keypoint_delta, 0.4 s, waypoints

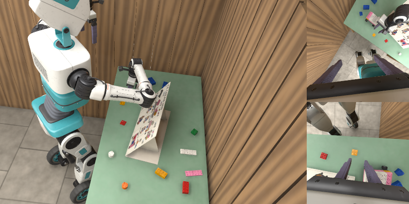R -16 1349 1303, -14 99 2, 16 0 99, 50. L -267 987 1387, 0 100 0, 61 0 -79, 128. Base. Camera 2182, 8 74 67, 99 -11 0

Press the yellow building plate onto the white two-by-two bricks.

R450549485533502499534501490 L500500500500500500500500500 B500500500
